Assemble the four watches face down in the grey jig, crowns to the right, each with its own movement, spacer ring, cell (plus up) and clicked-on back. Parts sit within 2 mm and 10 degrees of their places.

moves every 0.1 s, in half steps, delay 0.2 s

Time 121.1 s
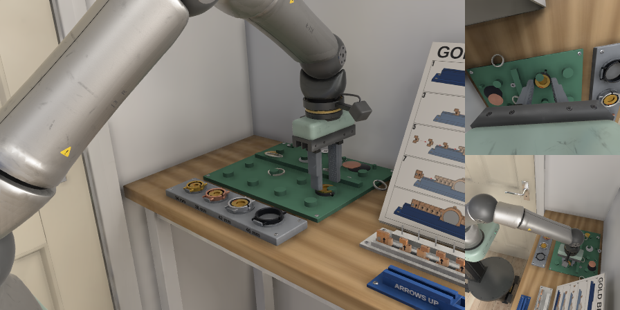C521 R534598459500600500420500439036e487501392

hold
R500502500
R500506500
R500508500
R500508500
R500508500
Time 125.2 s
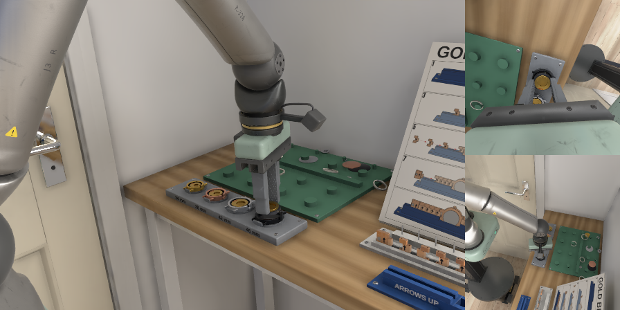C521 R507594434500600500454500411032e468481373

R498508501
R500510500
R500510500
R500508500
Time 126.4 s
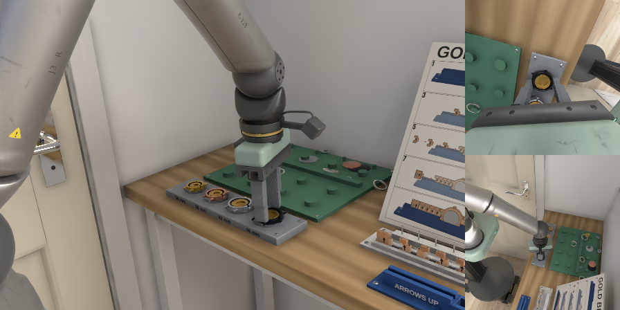C521 R507597434500600500454500411038e470482374

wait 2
R500494500
R503488501500502500495
R510482505500508500500
R520478509500514500500
R525480513500520500500
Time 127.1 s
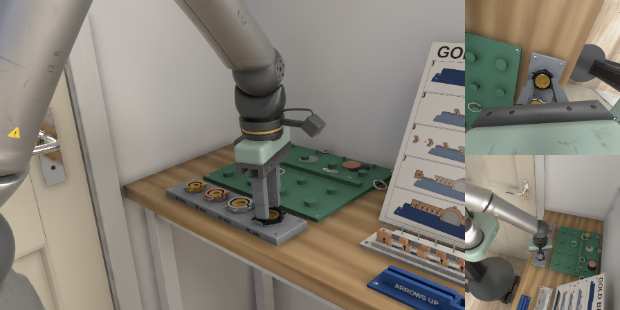C521 R507596435500600500453500412033e469482373

R529486515500528500500
R531490515500534500500
R531492515500540500500
R531492515500548500500
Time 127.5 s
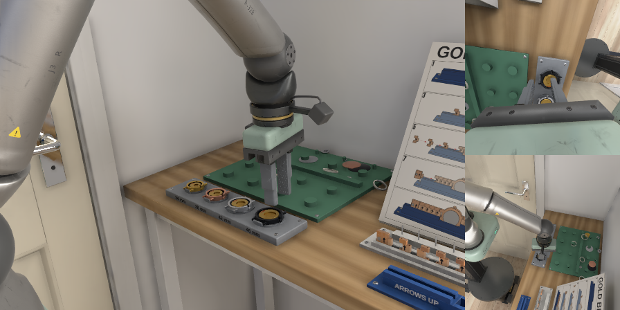C521 R512592437500600500440500420033e470482375

R531494515500552500500
R533496514499556498500
R533496514499562498500
R532496517502566499500
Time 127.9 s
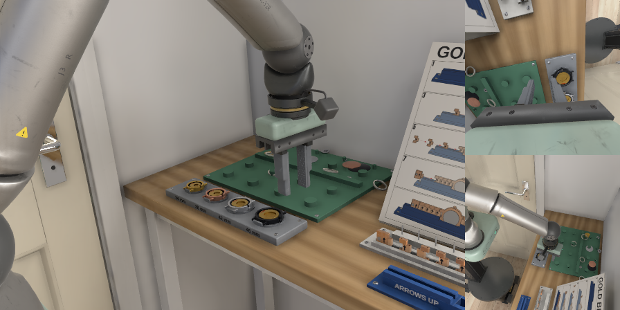C521 R519590441500600500416500446033e472484379

R532498517502568499500
R531500515499570498500
R533498514499572498500
R533500514502574499500
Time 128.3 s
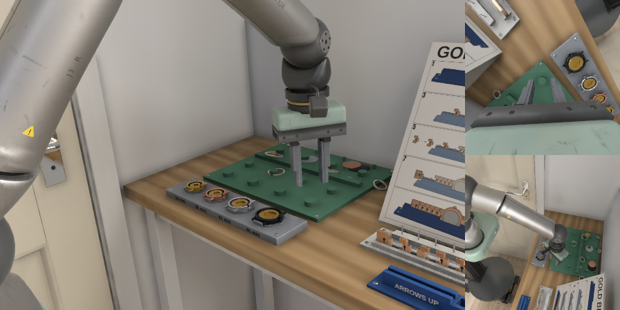C521 R526589444500600500400500493033e474487384

R533500514502576499500
R532500517501578497500
R532502517501578497500
R531502515502576499500e512520523
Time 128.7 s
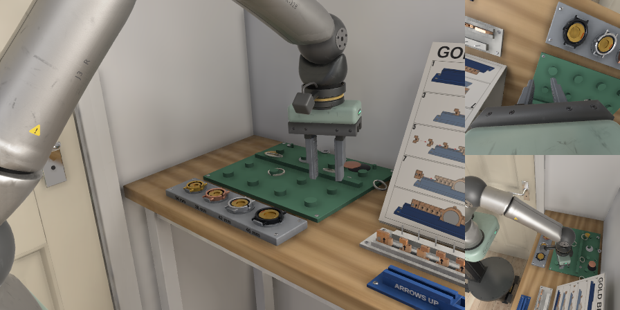C521 R534589447501600500412501548033e476490390

R533502514502574499500
R533504514502574499500
R531504518502572499500
R532504517502570499500
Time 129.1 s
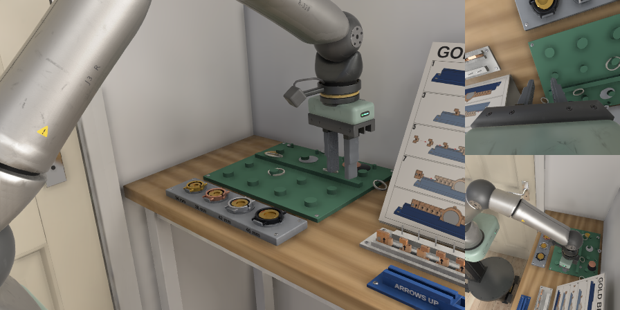C521 R541589451502600499454501589033e478494396

R533506514501568497500
R533508514501564497500
R531508515502560499500
R531510515502556499500
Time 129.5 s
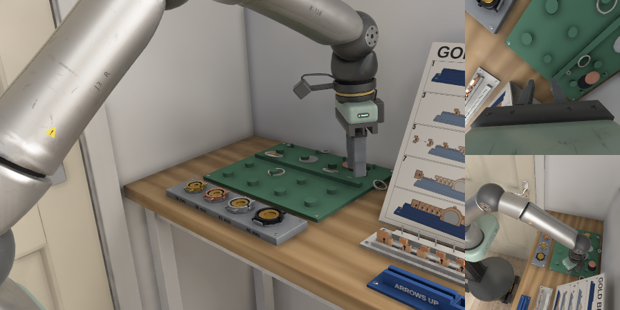C521 R548590454502600499506501600033e480500403

R531512515502550499500
R530514514502544499500
R529516512502538499500
R522520512502532499500
